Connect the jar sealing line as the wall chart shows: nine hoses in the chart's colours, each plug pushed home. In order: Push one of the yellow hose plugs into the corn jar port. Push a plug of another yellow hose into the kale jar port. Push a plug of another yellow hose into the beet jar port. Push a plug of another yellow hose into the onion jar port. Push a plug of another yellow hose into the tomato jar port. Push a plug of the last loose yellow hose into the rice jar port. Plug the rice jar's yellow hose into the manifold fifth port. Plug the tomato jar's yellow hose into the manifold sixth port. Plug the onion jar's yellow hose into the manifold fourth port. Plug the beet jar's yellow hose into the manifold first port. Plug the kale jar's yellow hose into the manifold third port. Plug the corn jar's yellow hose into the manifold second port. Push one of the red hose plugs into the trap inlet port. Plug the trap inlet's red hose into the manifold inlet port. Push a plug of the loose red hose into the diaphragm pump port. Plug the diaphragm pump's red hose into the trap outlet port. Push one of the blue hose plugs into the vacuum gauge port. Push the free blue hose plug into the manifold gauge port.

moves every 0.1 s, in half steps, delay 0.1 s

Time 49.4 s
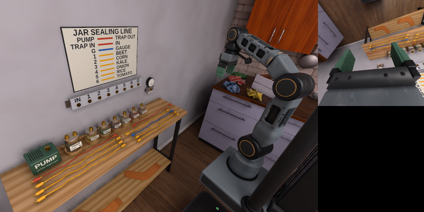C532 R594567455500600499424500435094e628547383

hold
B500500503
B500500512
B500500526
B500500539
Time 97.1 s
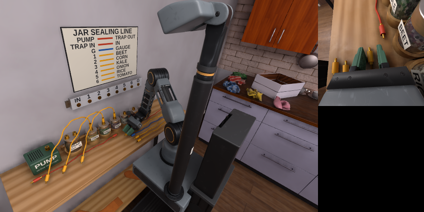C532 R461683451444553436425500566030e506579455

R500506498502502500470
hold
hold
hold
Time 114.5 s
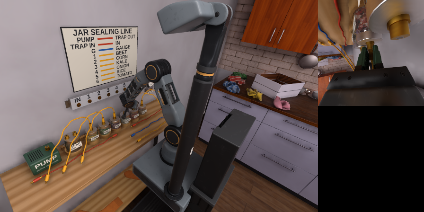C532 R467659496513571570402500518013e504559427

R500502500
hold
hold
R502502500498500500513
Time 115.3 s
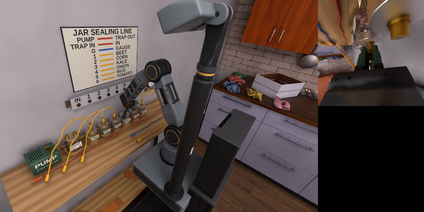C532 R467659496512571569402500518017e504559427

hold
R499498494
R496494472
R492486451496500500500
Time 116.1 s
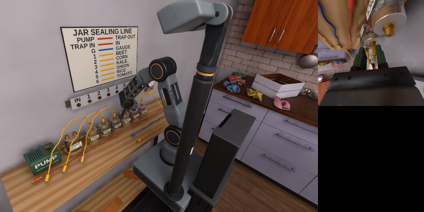C532 R466654483510580559402497521026e509555419

R507488469465506517500
R511494467463508517500
R513500467463508517500
R515506467465508517500
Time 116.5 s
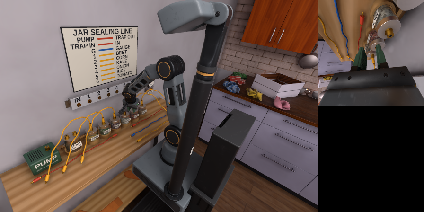C532 R468652475502593536404491528026e517551416

R517510468465506515500
R517512468465506515500
R517514468463508517500
R517512468463508517500
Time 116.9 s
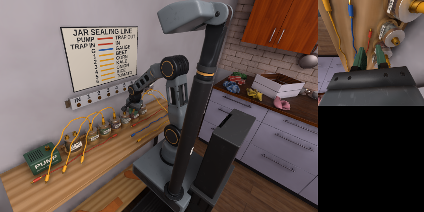C532 R472654468492599512407488536026e521550416

R516512471465508517500
R516514471465508517500
R518516470465506515500
R518514470465506515500
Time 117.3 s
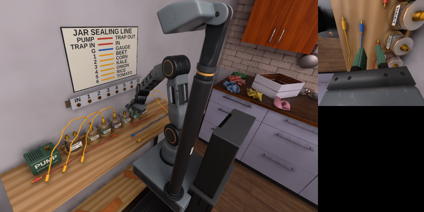C532 R475657462479597486411487545026e523550418

R518514470465508517500
R518514472465508517500
R516514475465506515500
R516514473465506515500
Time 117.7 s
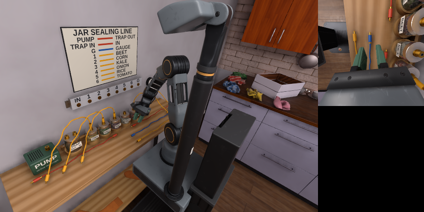C532 R479660455466587464416489552026e523552424

R516514473465508515500
R518514472465508517500
R516514475465508517500
R518516472465508515500
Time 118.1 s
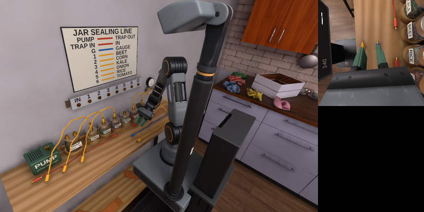C532 R482663449454570446420493560026e523556433

R519524468467506515500
R521532466473504512500
R514536471485502507500
R504534480
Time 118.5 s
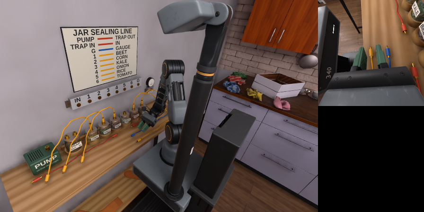C532 R486668443445552435423499564026e523562444

R499520490
hold
hold
R495518494500502498500
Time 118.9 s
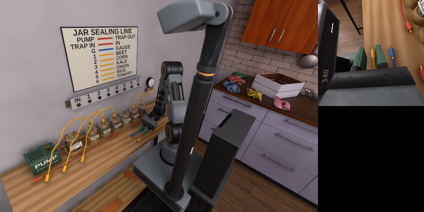C532 R486672441445551434423499564026e522565448

R489536487
R486546483502502498500
R487546485502502498500
R491538489
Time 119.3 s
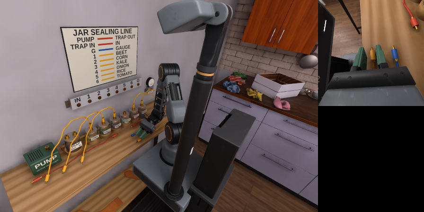C532 R484679438445552435424500565026e519569452

R493528493
R498514496
R500508498502500498500
hold
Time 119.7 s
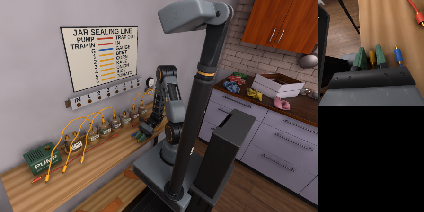C532 R483683437445552435424500565026e517574455

hold
R500508498502500500474
hold
hold
hold
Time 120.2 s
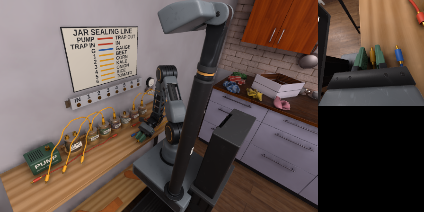C532 R484683436445553435424501565019e517573455

hold
hold
R488494505
R484472505
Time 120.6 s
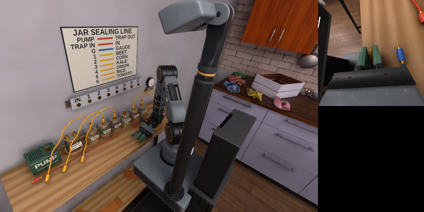C532 R484683436446553435424501565013e517573455

R467450495
R442440483
R426448478508496497500
R434464480522492494500
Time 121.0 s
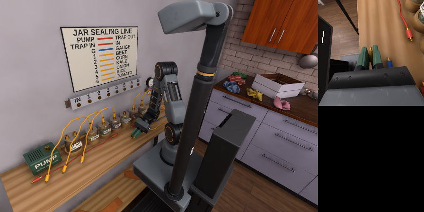C532 R474673435446554436424500565013e514566446

R451476486531488491500
R459482491533486489500
R464486497533486489500
R466486501535488491500
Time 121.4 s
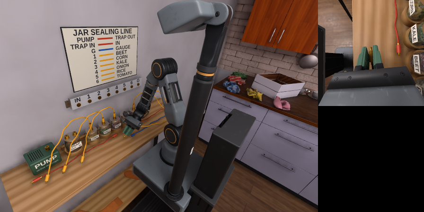C532 R464668432456571445418493556013e511558431

R466482505535488491500
R467480509533486489500
R469482517533486489500
R472480526535486489500
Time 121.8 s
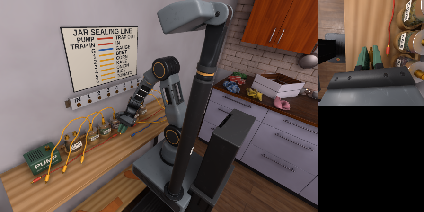C532 R457665434467586462412486545013e512554421

R479480532535486489500
R485482537535488489500
R489486541533488489500
R494486545533486489500
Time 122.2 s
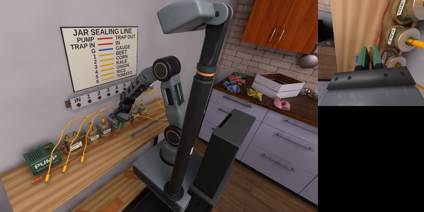C532 R452661441477596483407483532013e513553416

R498486546535486489500
R502488546535488489500
R504488548535488489500
R504488548535486487500
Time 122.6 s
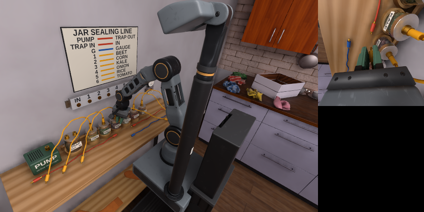C532 R452658451486599505403485518013e513552415

R504488548535486487500
R504490548535486489500
R504490548535486489500
R504490548535486489500
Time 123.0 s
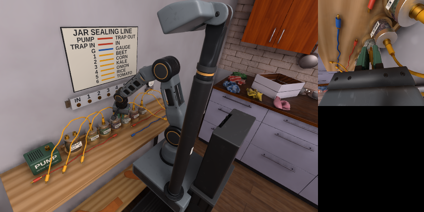C532 R453656461492595529401491504013e512552414

R504490552535488489500
R505490560531488489500
R505494560523492492500
R504504552512496495500
